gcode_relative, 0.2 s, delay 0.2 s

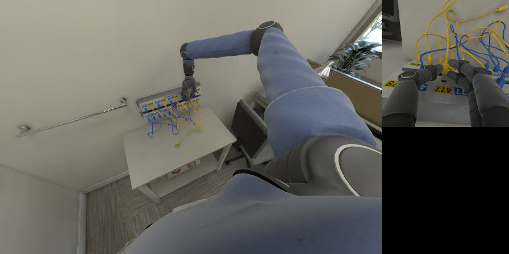R 896 -416 250, 1 -1 -100, -7 100 -1, 10, tips 0 -17 176, 15 16 178, -15 15 178. Base. Head -27 51. Camera 127 -42 923, 56 -28 -78, -45 -89 0

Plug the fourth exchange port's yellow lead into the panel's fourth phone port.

G91 G1 X5.4 Y0.4 Z-0.2 A0.3 B0.0 C0.0 S0.0
